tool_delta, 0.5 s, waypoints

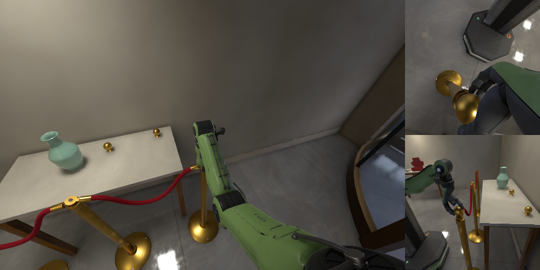R 10 600 492, -8 79 61, 6 61 -79, 58, tips 15 10 125, 24 83 125, 6 84 126, -10 40 66. Base. Camera 1547, 0 67 74, 100 0 0

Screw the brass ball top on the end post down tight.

R500500500500500500486t500507500i500491500m500492500r500500499 B499500500
